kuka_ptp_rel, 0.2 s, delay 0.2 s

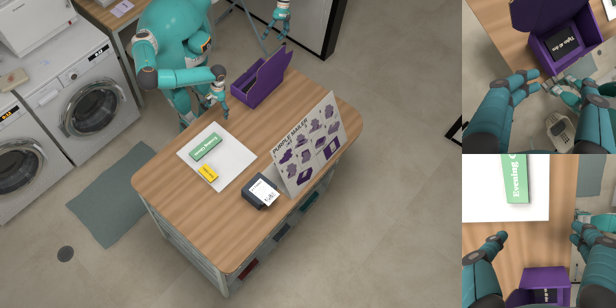R joints 113 66 -100 111 -76 80 69, 423 -216 1008, 0 -15 -99, -100 10 -2, 103, tips 0 -61 146, 12 59 147, -12 59 147. L joints 100 98 -86 113 -57 63 -96, 423 286 1073, 18 -43 -88, -61 -75 24, 68, tips 0 80 144, 12 -7 145, -12 -4 143. Torso joints 484. Base. Camera 1205 -1013 2575, -32 36 -87, 79 62 -4

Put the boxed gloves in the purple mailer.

R: PTP_REL {A1 -2.16, A2 3.10, A3 -0.87, A4 -4.37, A5 -1.63, A6 1.16, A7 -7.14}
R: GRIP(103.0)
L: PTP_REL {A1 -0.01, A2 -0.12, A3 -0.01, A4 -0.13, A5 0.00, A6 0.02, A7 -0.02}
L: GRIP(68.0)
